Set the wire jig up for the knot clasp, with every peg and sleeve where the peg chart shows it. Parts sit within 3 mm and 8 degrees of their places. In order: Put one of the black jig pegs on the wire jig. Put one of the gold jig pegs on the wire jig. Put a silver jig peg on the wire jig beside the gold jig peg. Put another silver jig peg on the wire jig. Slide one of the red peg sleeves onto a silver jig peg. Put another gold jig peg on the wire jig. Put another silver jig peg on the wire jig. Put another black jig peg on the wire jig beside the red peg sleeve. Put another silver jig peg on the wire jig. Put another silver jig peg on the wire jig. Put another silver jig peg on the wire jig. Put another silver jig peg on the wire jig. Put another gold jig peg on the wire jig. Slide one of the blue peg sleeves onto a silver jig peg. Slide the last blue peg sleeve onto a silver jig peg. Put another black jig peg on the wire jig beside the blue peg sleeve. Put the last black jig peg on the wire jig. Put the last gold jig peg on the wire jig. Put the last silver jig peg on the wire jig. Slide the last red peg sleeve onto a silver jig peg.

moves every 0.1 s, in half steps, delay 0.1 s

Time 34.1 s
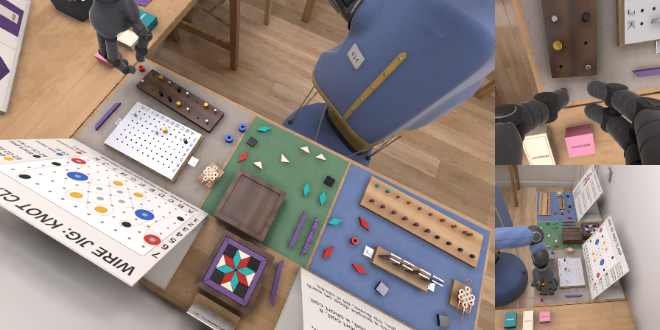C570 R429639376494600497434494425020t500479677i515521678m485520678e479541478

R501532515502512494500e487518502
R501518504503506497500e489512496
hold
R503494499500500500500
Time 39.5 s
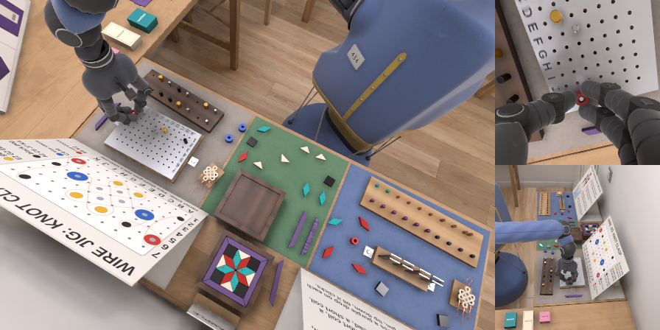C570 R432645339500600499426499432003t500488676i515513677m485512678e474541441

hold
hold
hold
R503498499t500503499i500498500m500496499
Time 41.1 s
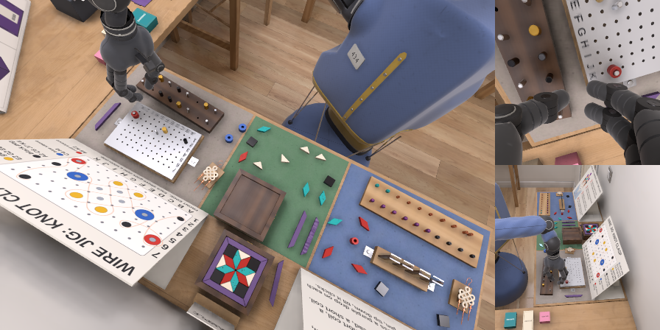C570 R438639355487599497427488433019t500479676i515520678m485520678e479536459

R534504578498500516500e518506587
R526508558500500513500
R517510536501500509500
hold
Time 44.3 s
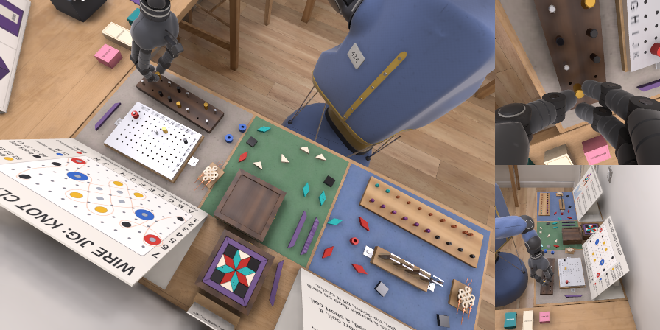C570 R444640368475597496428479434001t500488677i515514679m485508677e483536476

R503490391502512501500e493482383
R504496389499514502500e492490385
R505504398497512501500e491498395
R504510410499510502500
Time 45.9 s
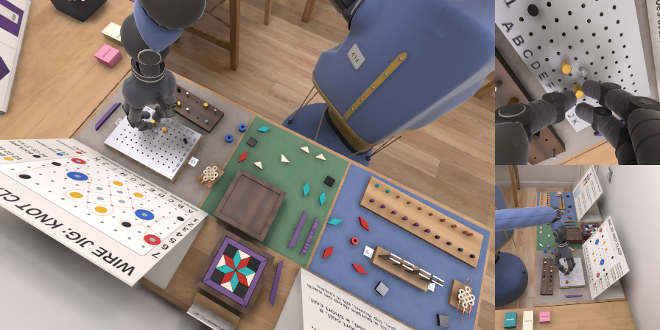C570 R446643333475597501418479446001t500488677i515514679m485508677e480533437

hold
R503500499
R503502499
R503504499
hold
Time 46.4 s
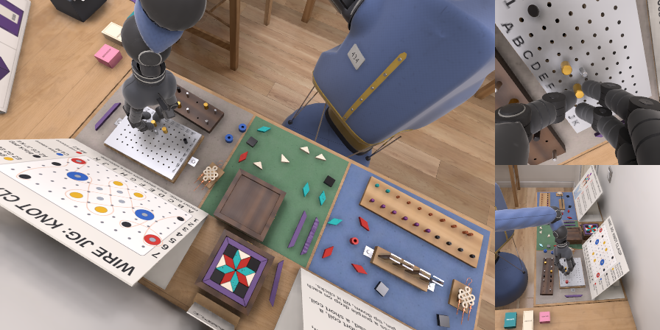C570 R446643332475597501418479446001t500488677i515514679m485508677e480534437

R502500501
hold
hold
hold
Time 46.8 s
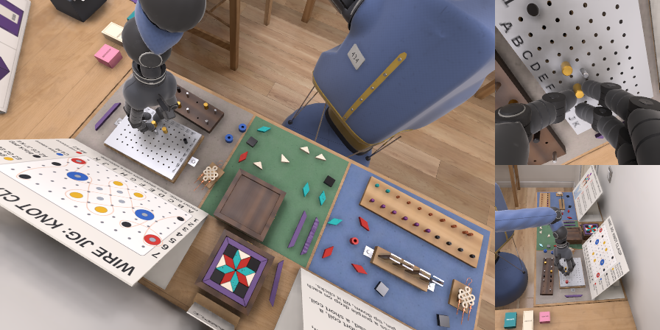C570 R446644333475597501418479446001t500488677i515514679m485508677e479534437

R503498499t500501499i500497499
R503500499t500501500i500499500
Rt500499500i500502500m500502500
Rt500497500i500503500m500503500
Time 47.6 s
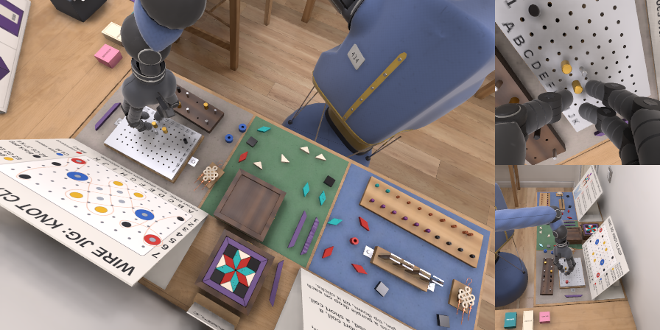C570 R446642333475597500419479446012t500482677i515519679m485514677e480534438

R510480556500476500500
R511488576500468500500
R514494586500464500500m500501500e503510611
R515496588500462500500e508514615
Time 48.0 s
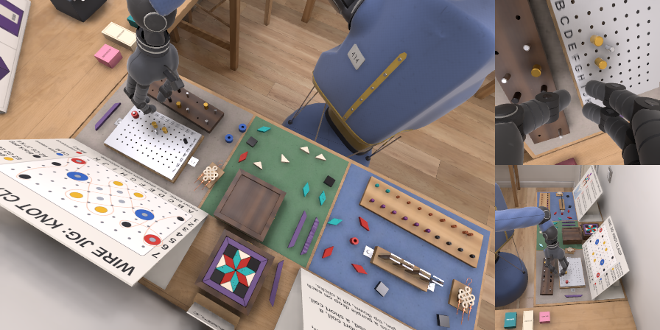C570 R448639348475597494434478429016t500480677i515518678m485517678e482532459

R515500584503464499500e507522611
R514504575501466498500e505528599
R510508555501474498500
R507510534502484501500
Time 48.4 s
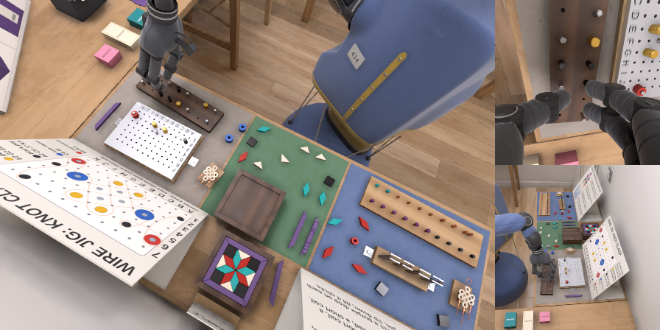C570 R450640363477597488452478415016t500480677i515518678m485518678e483536477

R505506515502492501500
hold
hold
hold
R500512500t500503500i500496500m500497500
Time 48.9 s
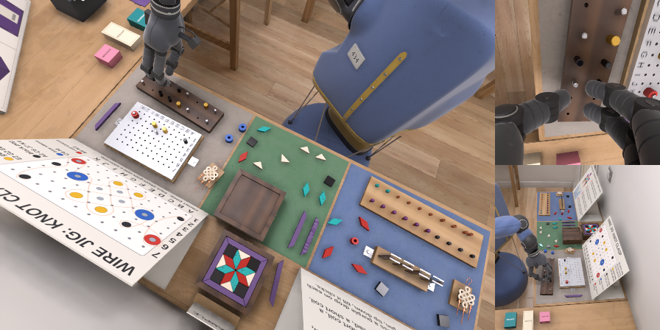C570 R451641366477597488456479413016t500480677i515518678m485518678e483538483

R500526500t500503499i500498499m500498499
R501526498t500503500i500497500m500497500
R503518499t500503499i500498499m500498499
Rt500501500i500499500m500499500
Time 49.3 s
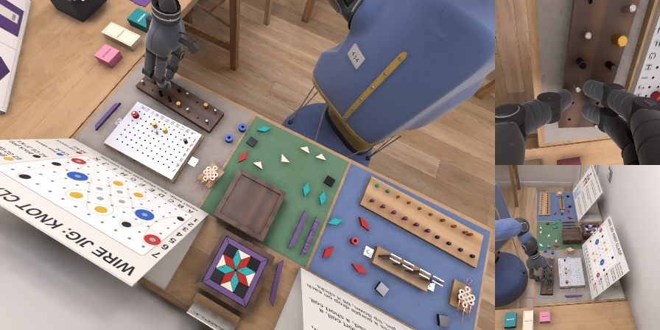C570 R450646366477597488456479413011t500483676i515516678m485516678e481540483

Rt500502499i500498499m500499499
Rt500500501i500500501m500500501
hold
Rt500499501i500498501m500498501
Rt500499500i500495500m500495500
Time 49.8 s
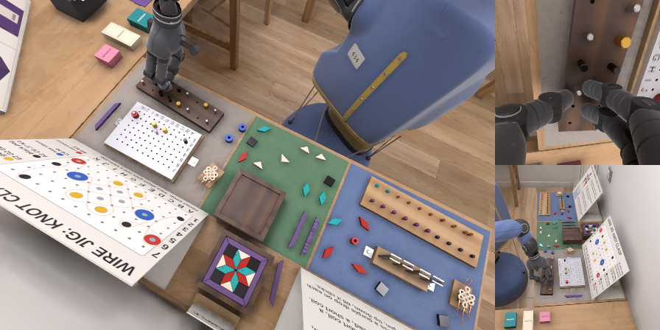C570 R450647366477597488456479413009t500483677i515515678m485515678e481541483

Ri500494500m500494500
Ri500494500m500494500
Rt500502499i500499499m500499499
Rt500506498i500498498m500498498
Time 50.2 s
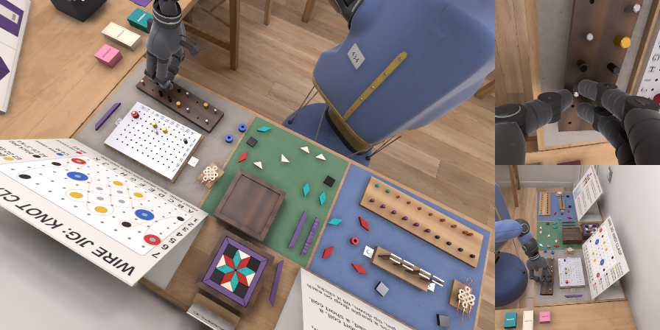C570 R450647366477597488456479413004t500483677i515509679m485509678e481541483

R503496499t500506498i500498498
R503484499
R501472496t500504499m500499500e509490503
R501462492500494500500t500501500e513486500
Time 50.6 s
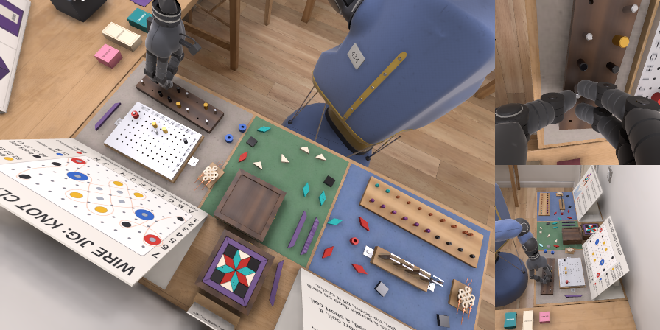C570 R450645366477597488456479413000t500487676i515509677m485508677e481540483

R499458480500488500500i500498500e508488494
R490462452500480500500e498488470
R481472421500472500500e489490443
R477486405502470501500e482494426
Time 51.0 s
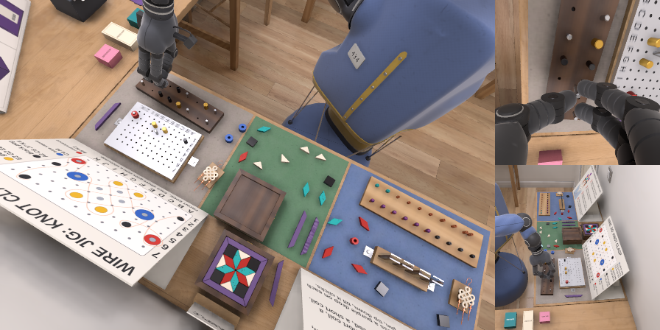C570 R448637359479597485467479408000t500487676i515509678m485507677e483537480

R477496403500470500500e481500423
R478498401497468501500t500502499i500497499e480502425
R479500403497468501500e480506425
R480508412499470502500e480512431
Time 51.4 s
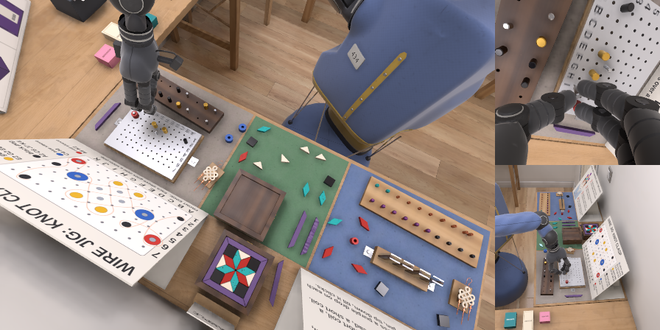C570 R443637337483597481489479403000t500487676i515508678m485507677e480535462

R484518426497474501500e478518441
R491524454497482501500
R498524482t500501500
R503514499497496501500
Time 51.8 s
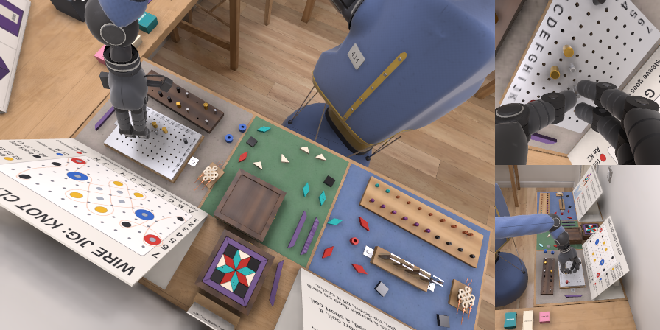C570 R440641324486597479505480402000t500488676i515508678m485507677e477536449

hold
hold
Rt500502499
hold
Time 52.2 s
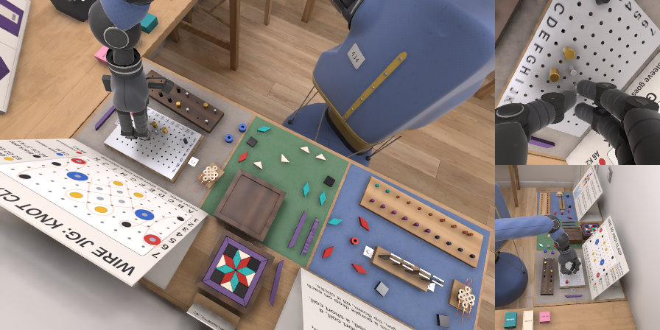C570 R440642324486597478506479403000t500487676i515508678m485507677e476538449

R504498499
R507498498
hold
R503498499
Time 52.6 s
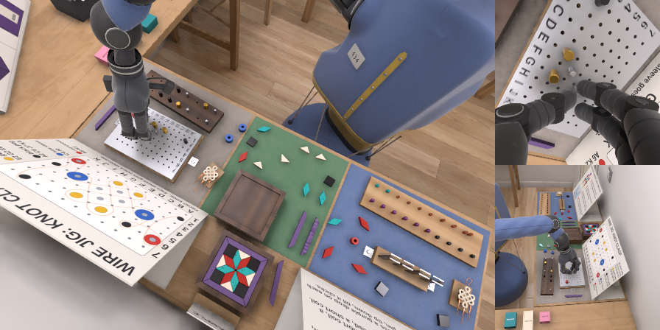C570 R441643324486597478506478403000t500488676i515508678m485507677e476538449

R502500501
R503502499
R503504499
R503506499
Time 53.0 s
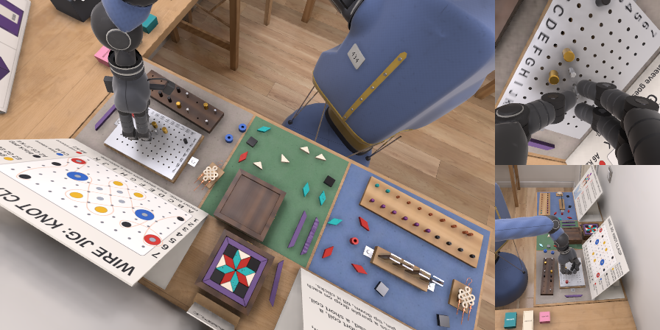C570 R441643324486597478506478403000t500488676i515508678m485507677e476538449

hold
hold
hold
hold
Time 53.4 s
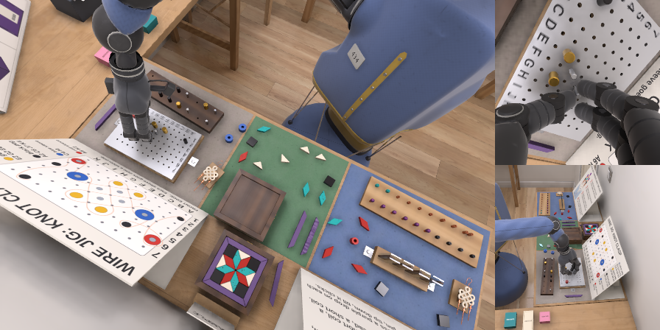C570 R441644324486597478506478403000t500488676i515508678m485507677e475539449

Rt500501500
Ri500499500
R502498501t500499500i500501500m500501500
Rt500498500i500502500m500503500
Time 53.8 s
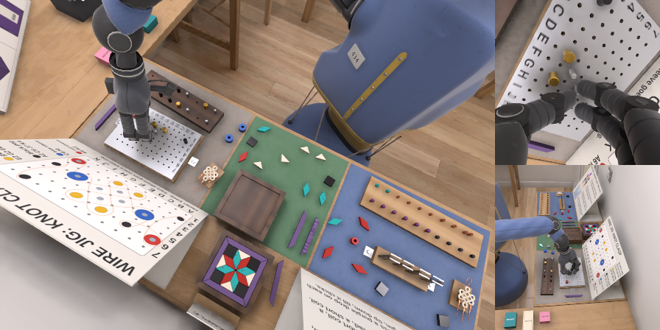C570 R441644324486597478506478403000t500487676i515509678m485507677e475539449

R503498499t500496500i500504500m500504500
Rt500496500i500504500m500504500
Rt500498500i500506500m500505501
Rt500499500m500505501
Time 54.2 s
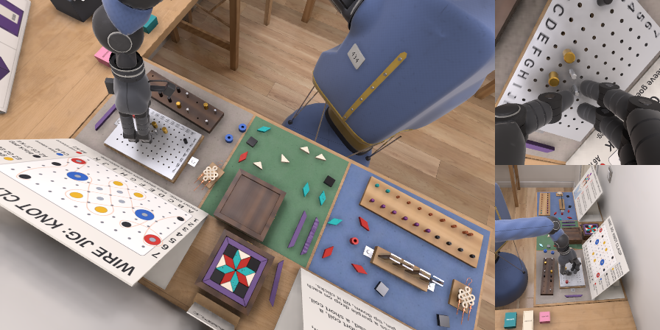C570 R441644324486597478506478403007t500483676i515513678m485512677e475539449

Rt500499500
hold
Rm500502500
R503490499
R503478503
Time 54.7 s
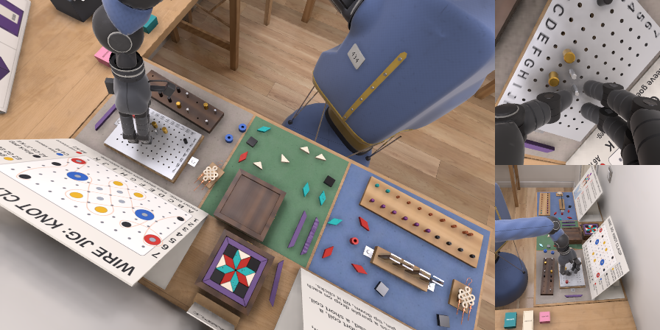C570 R441644324486597478506478403011t500482676i515516678m485515678e475539449

R510470519500504500500
R516472538500508500500e513488534
R526480564500512500500e515492559
R534490582500514500500e513500577
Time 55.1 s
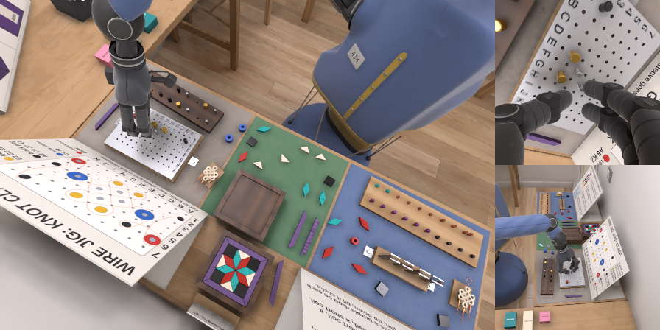C570 R442640328486596478503478402012t500482676i515516678m485516678e477537454

R537496592500516500500e512506585
R536502589503516499500e512508581
R529508568503512499500e507512558
R519512543503508499500e501512534
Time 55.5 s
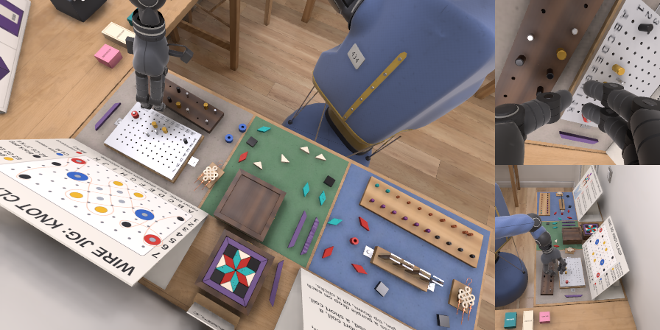C570 R449639347483596479492478403012t500482676i515516678m485516677e481537472

R510508519e497508514
Re497504503
hold
hold
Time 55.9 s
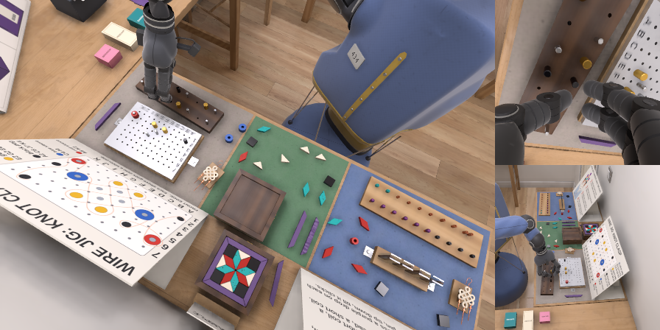C570 R451641353483597481489479403012t500482676i515516678m485516677e481538476

R502512501
R500526500
R501526498
R503516499e482524502
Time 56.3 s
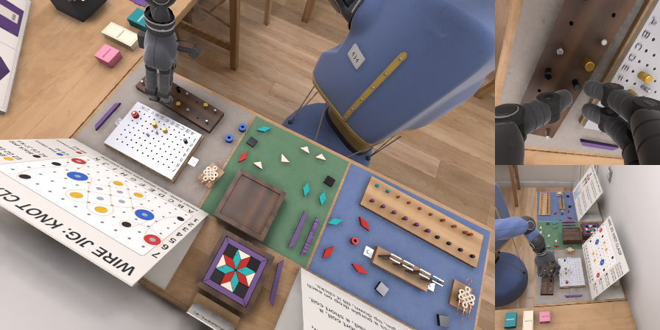C570 R451644353483597481489479403012t500482676i515516678m485516677e480539476

R504506499e485520505
hold
Rt500499501m500500501
hold
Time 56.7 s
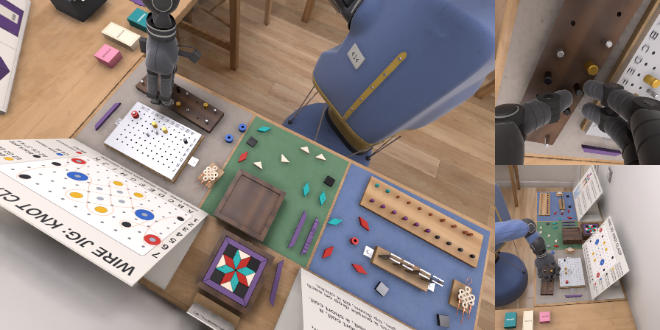C570 R451647353483597481489479403012t500482676i515516678m485516677e478542476

Rt500503501i500496501m500497501
Rt500504500i500496500m500495500
Rt500505500i500495500m500494500
Rt500505500i500494500m500494500
Rt500505500m500494500
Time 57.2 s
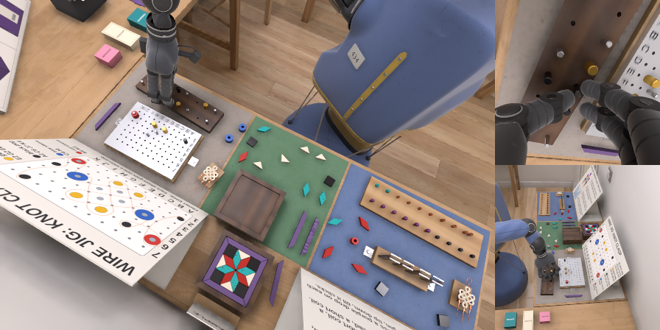C570 R451647353483597481489479403004t500486676i515513678m485512678e478542476

Rt500501499i500498499m500498499
R503496499t500502498i500497497m500499498
R501486498i500496497
R501472498t500505498i500494498m500497499
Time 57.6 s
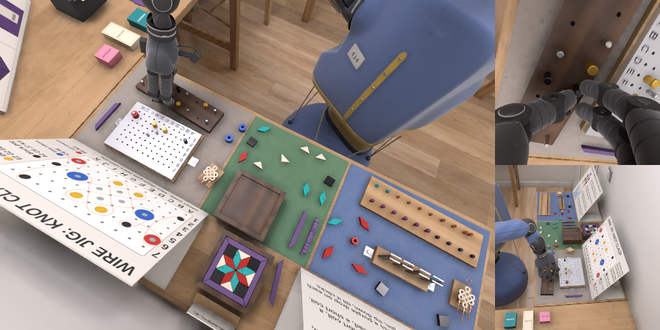C570 R451647353483597481489479403000t500487676i515512679m485508678e478542476

R501462498500494500500t500505499
R496458494500488500500
R478458479500480500500
R458462462500474500500e499490472
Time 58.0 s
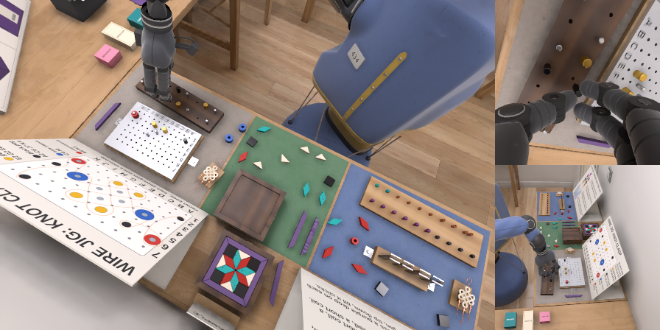C570 R450640352484597480493479403000t500488676i515512679m485506677e479540477

R442476448500470500500e491494454
R436488441499468502500e483504445
R434498442499466502500e478510441
R435504443499466502500e470526442
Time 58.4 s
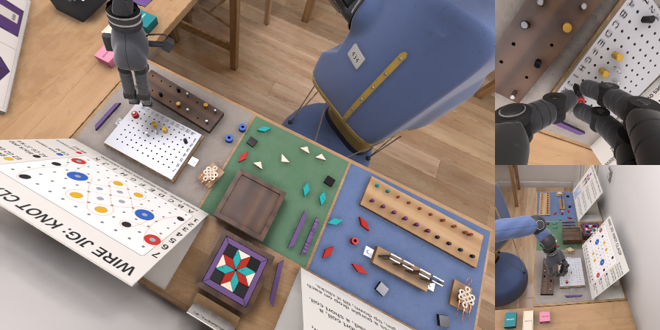C570 R439635342489597477514479403000t500489676i515512679m485505677e478539467

R447516453499470502500e459544455
R460530464499476502500
R479530482499484502500
R496524492
